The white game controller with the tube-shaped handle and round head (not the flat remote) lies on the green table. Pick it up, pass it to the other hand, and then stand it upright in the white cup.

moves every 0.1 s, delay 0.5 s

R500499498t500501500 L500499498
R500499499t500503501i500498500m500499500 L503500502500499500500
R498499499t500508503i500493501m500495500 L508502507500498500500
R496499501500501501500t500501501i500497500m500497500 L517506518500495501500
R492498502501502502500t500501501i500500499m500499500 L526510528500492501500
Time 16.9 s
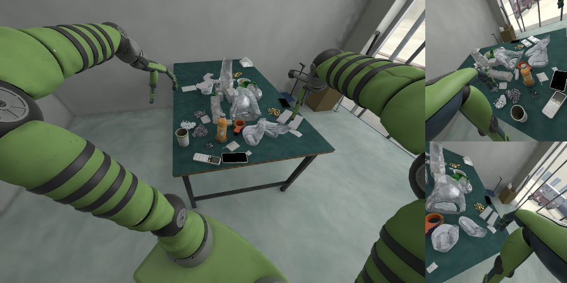C547 R595593387500600500557500582118t515472641i523610644m506610644e573534269 L445582401500600500443500418118t515527641i523390644m506390644e429526287

R490498502501502503500t500501500i500501500m499500500 L535514536501489502500
R489498502501502504500t500499500m500499500 L539517539501486502500
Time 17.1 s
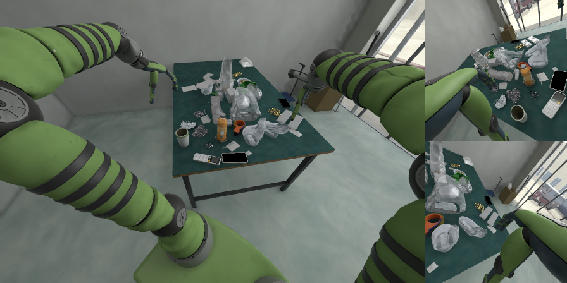C547 R595593387500600500557500582118t515474641i523610644m506610644e573534269 L445582401500600500443500418118t515527641i523390644m506390644e429526288

R490498502500502504500t500502501i500497501 L540518539501484502500
R490498502500503504500t500506502i500495500m500497500 L540519538501482502500
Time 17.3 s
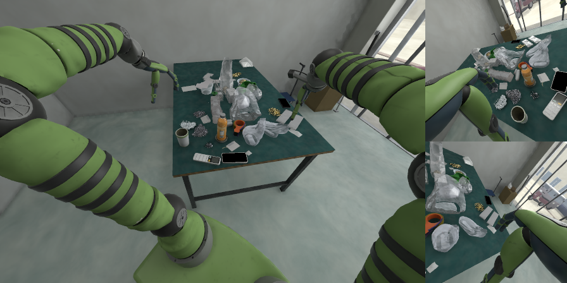C547 R594593387500600500557500582113t515478643i523605644m506607644e573534270 L448583404500600500445500416118t515527641i523390644m506390644e430525290

R490498503500503504500t500503500i500497499m500496500 L540520536501482502500
R489498502501503503500t500505501i500499500m500498500 L541520534501481503500
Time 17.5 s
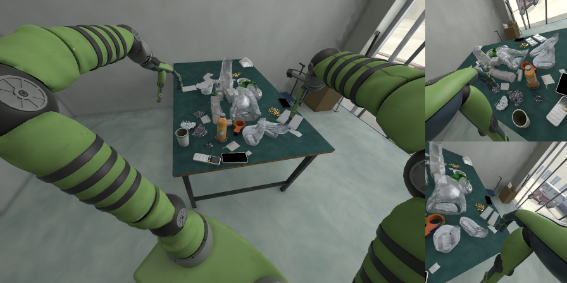C547 R592593388498600501558501581115t515477643i523607644m506607644e573534270 L453586411499600499451499413118t515527641i523390644m506390644e432525296

R490498502501503503500t500511502i500494501m500495500 L540521532501481503500
R490498502501503504500t500501500i500498500m500499500 L540522531501480503500m500501500
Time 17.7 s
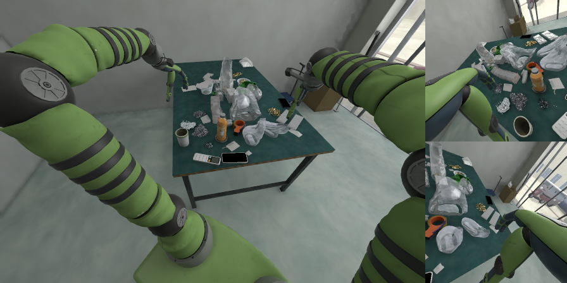C547 R590593388495600501559502580114t515477642i523606644m506607644e572534271 L461589418498600499460498408118t515527641i523390644m506390644e435525303

R491498502501503504500t500505501i500494500m500497500 L539524529501480503500t500499500
R491499502501503504500t500495498i500501499m500498500 L539526527501480503500t500492503i500505501m500503500
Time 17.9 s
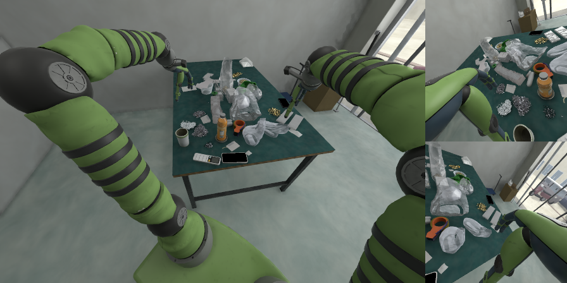C547 R588593389492600501561504579106t515482644i523602644m506604644e572535271 L469594427496600498474497404118t515527641i523390644m506390644e438526310

R492499502500502504500t500497499i500499500m500499500 L538528525502480503500t500498501i500503500
R492498502500502504500t500506501i500494500m500496500 L538530524502480502500t500494501i500505500m500505500
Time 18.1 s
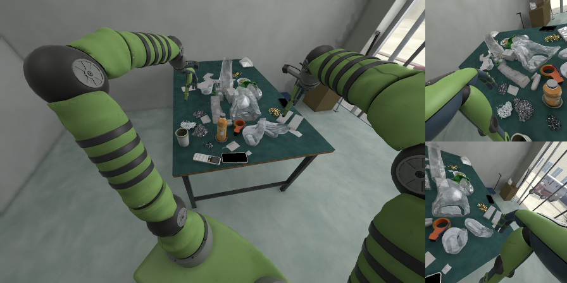C547 R586592390491600502562504578103t515484644i523602644m506603644e571535272 L475597431495600498482497402118t515527641i523390644m506390644e441527318

R492498502500503504500t500501500i500498500 L538532522501480502500t500495500i500508499m500510500
R491498501501503504500t500506501i500495500 L538535520501481503500t500495501i500510500m500505500
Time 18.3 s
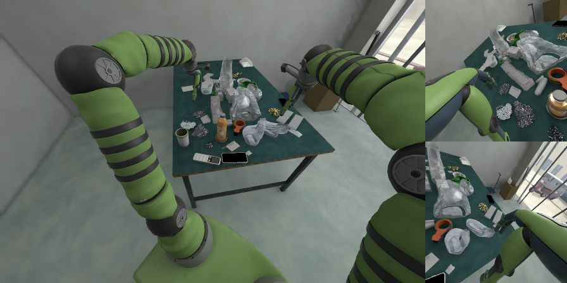C547 R584592391488599502564506577099t515486645i523599644m506601644e570535272 L482602437493600497495497400118t515527641i523390644m506390644e446530326

R492498501501503504500t500496500i500501500m500498500 L536538518501481503500t500493502i500511500m500508500
R492498501501503504500t500499500m501500500 L536541515501482503500t500493502i500506500m500506500
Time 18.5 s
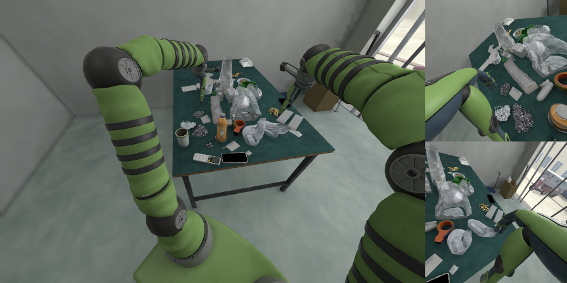C547 R582592391486599503565507576099t515485644i523599644m506600644e570536273 L489607442492600496508497400115t515523643i523393644m506392644e452532333

R493499501501503504500t500504502i500496500m500497500 L533545513501482502500t500491499i500505500m500511500
R492499501501503504500t500501500i500498500 L531549511500483502500i500505500m500505500
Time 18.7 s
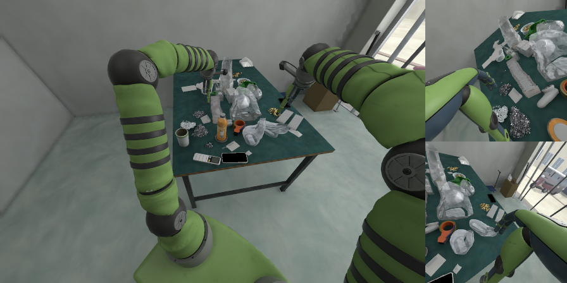C547 R581592392484599503566509575092t515489645i523594644m506598644e570536274 L496613446491600496520498402110t515522642i523396644m506396644e459536341

R493499501501503504500t500504499i500501500m500499500 L527552509500485502500t500495499i500505500m500508500
R493498501500503504500t500506500i500497500m500498500 L524555506501487502500t500494501i500505500
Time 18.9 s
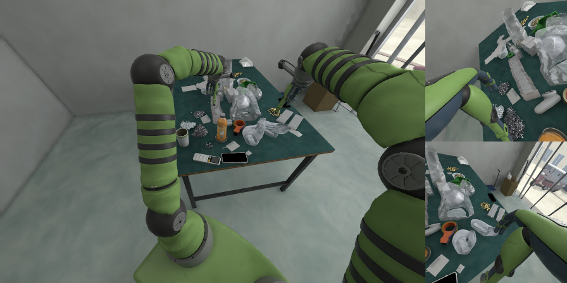C547 R579592392481598504567510574092t515488645i523594644m506597644e569536274 L502620450490599495532498405101t515518644i523403644m506400644e467541347

R493498501500503504500t500502498i500497500m500497500 L518555503501490502500t500493499i500509500m500510500
R493499501500502504500t500502501i500498500m500498500 L513552501t500491499i500505500m500505500
